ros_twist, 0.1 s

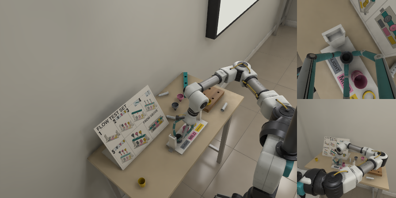R 500 -45 45, 26 29 -92, 44 -88 -15, 36, tips 0 -24 199, 21 12 199, -21 12 199. Base. Camera 107 629 1133, 47 -54 -69, -82 -57 -11

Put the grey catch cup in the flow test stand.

twist: {linear: {x: 0.001, y: 0.001, z: 0.009}, angular: {x: 0.00, y: 0.00, z: 0.00}}
gripper: {position: 0.038}
thumb: {thumb_x: 0.000, thumb_y: -0.010, thumb_z: 0.001}
index: {index_x: 0.000, index_y: 0.011, index_z: 0.000}
middle: {middle_x: -0.001, middle_y: 0.010, middle_z: 0.001}
cmd_vel: {linear: {x: 0.000, y: 0.000}, angular: {z: 0.00}}
